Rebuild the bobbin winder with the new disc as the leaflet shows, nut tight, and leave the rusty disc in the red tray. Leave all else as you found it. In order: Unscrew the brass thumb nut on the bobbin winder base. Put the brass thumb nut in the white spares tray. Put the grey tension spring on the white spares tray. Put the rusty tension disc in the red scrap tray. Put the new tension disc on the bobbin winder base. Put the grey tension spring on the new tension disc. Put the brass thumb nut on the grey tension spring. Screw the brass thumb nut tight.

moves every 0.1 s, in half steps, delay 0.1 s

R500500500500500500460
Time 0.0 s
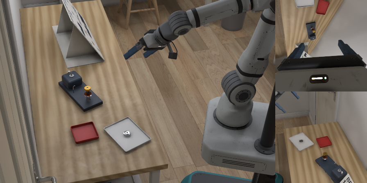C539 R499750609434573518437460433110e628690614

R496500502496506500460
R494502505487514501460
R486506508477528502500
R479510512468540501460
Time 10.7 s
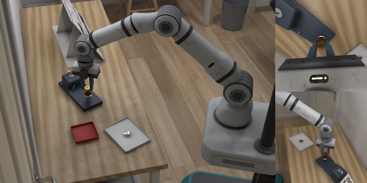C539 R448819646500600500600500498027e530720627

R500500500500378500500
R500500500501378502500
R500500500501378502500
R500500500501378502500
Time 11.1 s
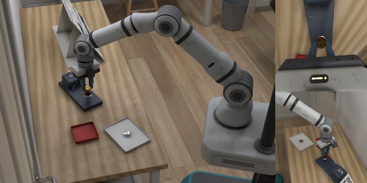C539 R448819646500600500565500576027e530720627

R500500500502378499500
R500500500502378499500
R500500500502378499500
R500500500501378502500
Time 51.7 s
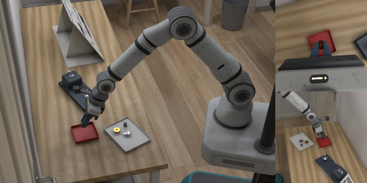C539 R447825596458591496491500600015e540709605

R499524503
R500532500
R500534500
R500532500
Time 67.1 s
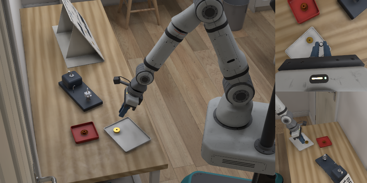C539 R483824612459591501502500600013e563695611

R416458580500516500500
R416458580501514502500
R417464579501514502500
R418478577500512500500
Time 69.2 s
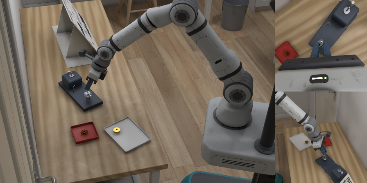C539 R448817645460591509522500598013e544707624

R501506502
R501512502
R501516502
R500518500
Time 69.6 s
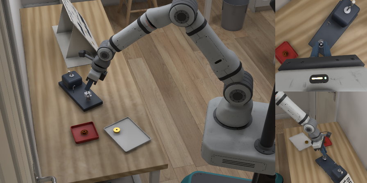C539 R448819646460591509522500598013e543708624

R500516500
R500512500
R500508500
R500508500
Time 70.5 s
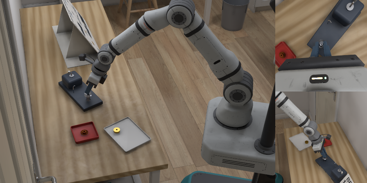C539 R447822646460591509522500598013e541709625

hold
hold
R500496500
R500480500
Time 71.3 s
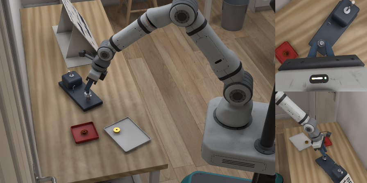C539 R448815645460591509522500598025e546706623

R533490452496492486500
R550510427495488480500
R564520409497486475500
R569524401497482473500
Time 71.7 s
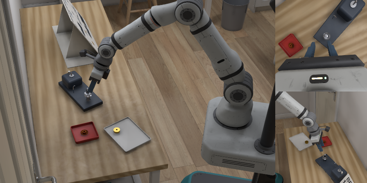C539 R454813636468595505517500599038e548704620

R570528402497482473500
R567532406497482475500
R566538408498480477500
R559546416499482478500
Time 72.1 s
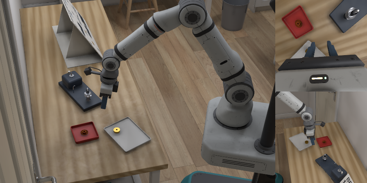C539 R469819616486599501504500600038e550702612

R551552428499484483500
R538546448500488489500
R524532467499492494500
R510514484
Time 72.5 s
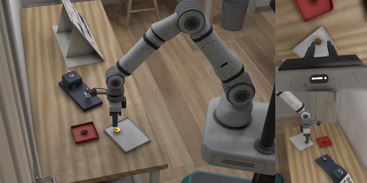C539 R480829600499600500492500600038e546705605

R504506494499498498500
R500500500
hold
hold
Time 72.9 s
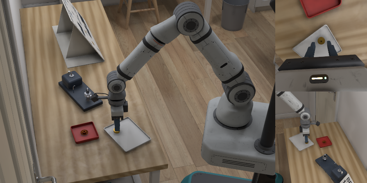C539 R481830598500600500490500600038e546705605

hold
R500512500
R500522500
R500528500
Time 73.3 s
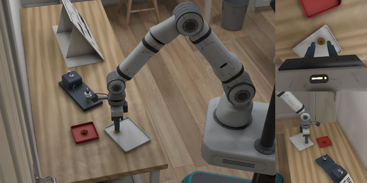C539 R481833598500600500490500600038e544706605

R500526500
R500520500
R500512500
R502506499
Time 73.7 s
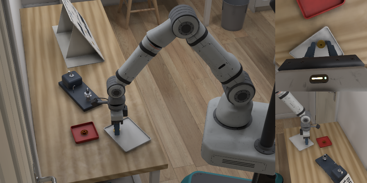C539 R481837598500600500490500600038e542708605

hold
R500500500
R500498500500500500481
hold
hold
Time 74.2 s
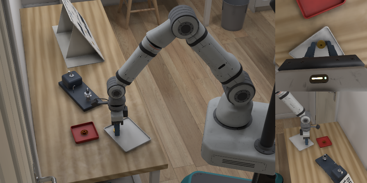C539 R481837598500600500490500600038e542708604

hold
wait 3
R501500502500500500490
hold
hold
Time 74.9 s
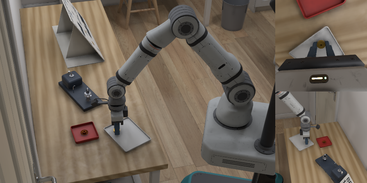C539 R481837598500600500490500600027e542708605

hold
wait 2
R500476500
R498452501500498500500
R492444510501482502500
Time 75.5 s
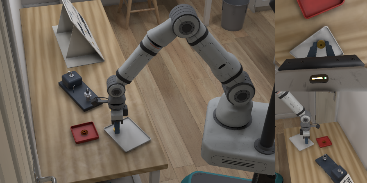C539 R481834598500600500490500600027e543707605

R485454524500460500500
R474466538500438500500
R467472548500422500500
R464476551503416501500
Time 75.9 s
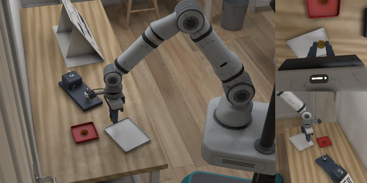C539 R476825606500600499450501587027e546704609

R464478551503414501500
R464478551503412501500
R464476551500412500500
R464476551500412500500
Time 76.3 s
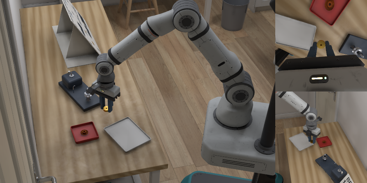C539 R468820617500600500408500540027e544706613

R464476551501410502500
R464478551501410502500
R464476551501410502500
R462478552503410501500
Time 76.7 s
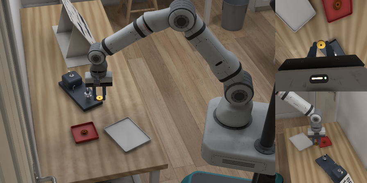C539 R461816626500600499401500484027e541708617

R461482555503412501500
R457490561500414500500
R455500565500420500500
R461508555501438502500
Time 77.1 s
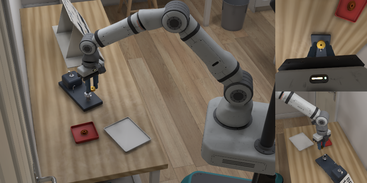C539 R451813640500600500435500424027e534715624

R474508538501458502500
R487504519501478502500
R496502506
hold
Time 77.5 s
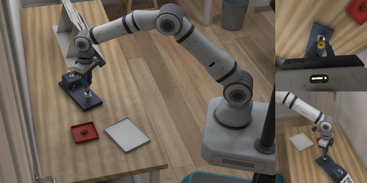C539 R448814646500600500452500412027e532719627

hold
R500506500
R500514500
R502516499
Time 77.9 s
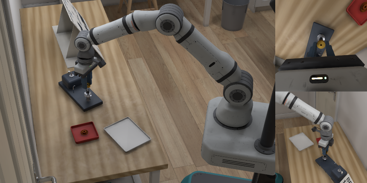C539 R448816646499600500452500412027e531719627

R502512499
R500506500
hold
hold
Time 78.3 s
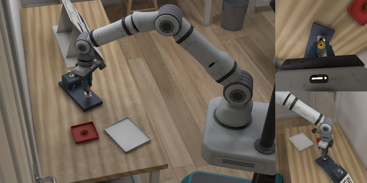C539 R448817646499600500452500413027e531720627

hold
R502504499
R502508499500508500500
R500506500499550498500
R501504502499594498500
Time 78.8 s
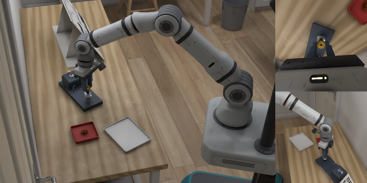C539 R448818646500600500440500420027e530720627

R501504502499618498500
R501504502500624500500
R503504501500624500500
R503504501500624500500
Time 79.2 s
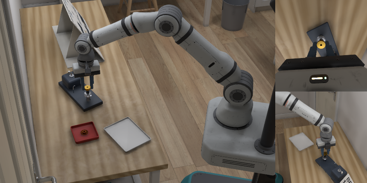C539 R448818646500600500400500495027e530720627

R503504501497624499500
R503504501497624499500
R502504499499624498500
R502504499499624498500
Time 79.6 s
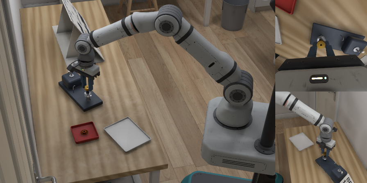C539 R448818646500600500434500575027e530720627

R502504499497624499500
R502504499497624499500
R502504499497624499500
R502504499497624499500
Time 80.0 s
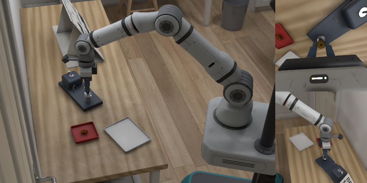C539 R448818646500600500506500600027e531720627

R502504499497624499500
R502504499497624499500
R500504500497624499500
R500504500497624499500
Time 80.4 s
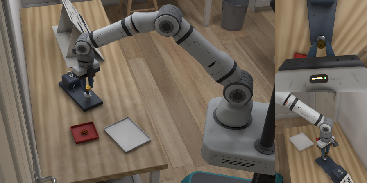C539 R448818645500600500582500557027e530720627

R500502500498624501500
R500504500500616500510
R500504500500574500508
R500502500500528500500
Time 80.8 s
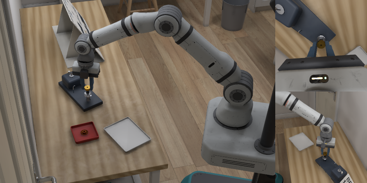C539 R448818645500600500597500474027e530720627

hold
R500500500500492500500
R502500499500450500500
R500500500500406500500
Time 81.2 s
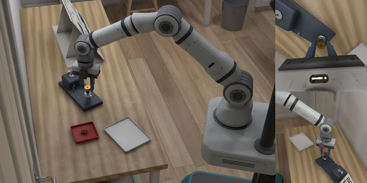C539 R448819645500600500599500486035e530720627

R500498500500382500500
R500498500500378500500
R500500500501378502500
R501500502501378502500
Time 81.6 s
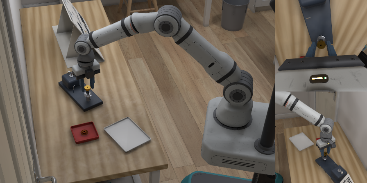C539 R448819645500600500574500567035e530720627

R503498501502376499500
R500498500502376499500
R499500498500378500500
R500500500500378500500
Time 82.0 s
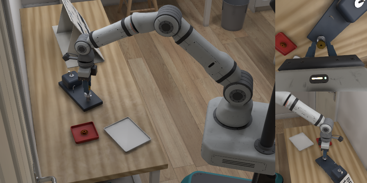C539 R448819645500600500493500600035e530720627

R501500502501378502500
R500500500503378501500
R502500499503378501500
R502500499502376499500
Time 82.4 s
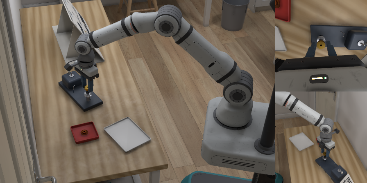C539 R448819645500600500418500557035e530720627

R500498500500376500500
R500500500500378500500
R500500500500378500500
R500500500501378502500
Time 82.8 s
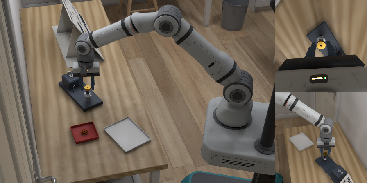C539 R448819646500600500404500471035e530720627

R500498500501378502500
R503498501503386501484
R500500500502426499500
R500500500500472500500
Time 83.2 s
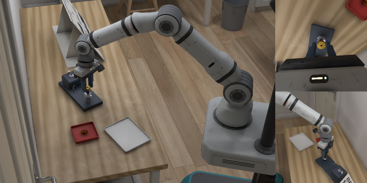C539 R448819645500600500450500413027e530720627

hold
R500500500500510500500
R500500500500550500500
R500500500498594501490
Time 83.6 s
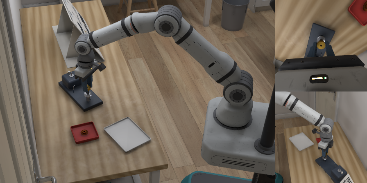C539 R448819645500600500446500416026e530720627

R500500500498618501500
R501500502498622501500
R501500502498624501500
R501500502498624501500
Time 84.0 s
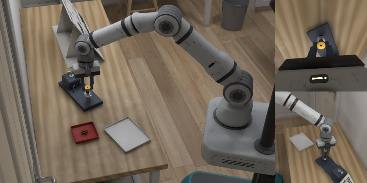C539 R448819645500600500400500495026e530720627

R501500502497622499500
R501500502499622498500
R501500502500622500500
R503500501500622500500
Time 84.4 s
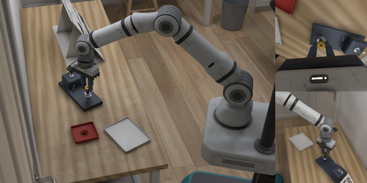C539 R448819645500600500434500575026e530720627

R503500501497624499500
R503500501497624499500
R503500501499622498500
R503500501499622498500
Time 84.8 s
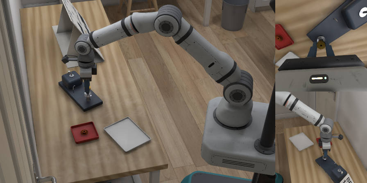C539 R448819646500600500518500598026e530720627

R502500499497624499500
R502500499498624501500
R502500499498622501500
R502500499498622501500
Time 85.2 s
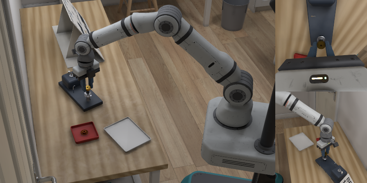C539 R448819646500600501582500557026e530720627

R502500499498622501500
R502500499498614501500
R502500499498574501500
hold
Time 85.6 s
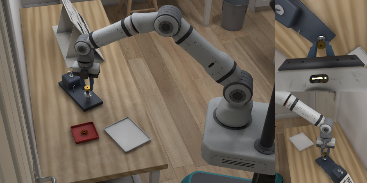C539 R448819646500600501597500474026e530720627

hold
hold
R500500500498500501510
R500500500500500500509
hold
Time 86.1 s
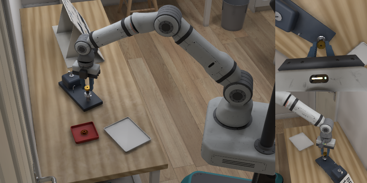C539 R448819646500600500596500472034e530720627

hold
R502498499498472501500
R502498499500424500500
R500500500500390500500
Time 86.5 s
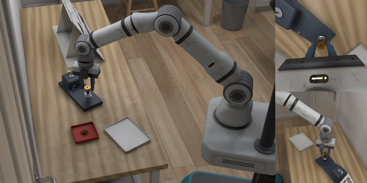C539 R448819646500600500599500486035e530720627

R500500500500380500500
R500500500501378502500
R500498500501378502500
R500498500502378499500
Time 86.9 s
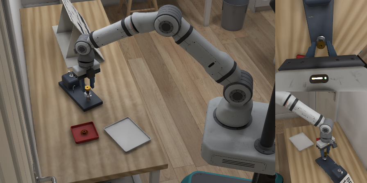C539 R448819646500600500574501567035e530720627

R500500500502378499500
R500500500500376500500
R502500499501376502500
R500500500501378502500
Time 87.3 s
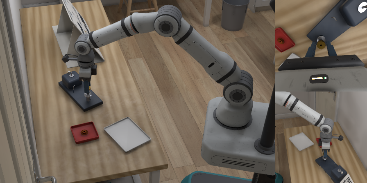C539 R448819646500600500482500598035e530720627

R500500500502378499500
R500500500502378499500
R500500500501378502500
R500498500501378502500
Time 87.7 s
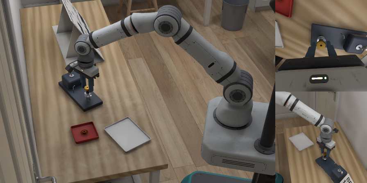C539 R448819646500600500412500548035e530720627

R500498500502376499500
R500500500502376499500
R502500499500378500500
R503498501501378502500
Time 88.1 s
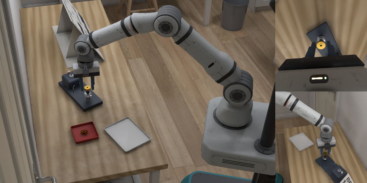C539 R448819646500600500408500460035e530720627

R500498500501378502500
R500500500500404500484
R500500500500452500500
hold
